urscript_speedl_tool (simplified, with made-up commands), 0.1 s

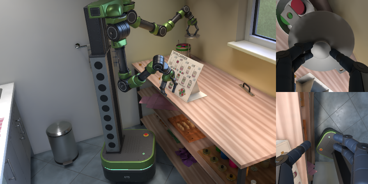R 132 806 1543, -1 100 -1, -88 -1 -47, 48, tips 0 -33 146, 12 32 146, -12 32 147. L 462 700 2503, 0 100 -1, 95 0 -31, 34, tips 0 25 145, 12 -27 146, -12 -26 146. Base. Camera 1762, -4 45 89, 100 9 0

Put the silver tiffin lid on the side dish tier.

right: speedl(in_tool([0.000, 0.000, 0.000, 0.00, 0.00, 0.00]), a=5)
right: rq_move(157)
right: set_thumb([0.000, 0.000, 0.000])
right: set_index([0.000, 0.000, 0.000])
right: set_middle([0.000, 0.000, 0.000])
left: speedl(in_tool([0.185, -0.135, 0.090, 0.02, 0.06, 0.11]), a=5)
left: rq_move(216)
left: set_thumb([0.000, 0.000, 0.000])
left: set_index([0.000, 0.000, 0.000])
left: set_middle([0.000, 0.000, 0.000])
set_base([0.000, 0.000, 0.00])
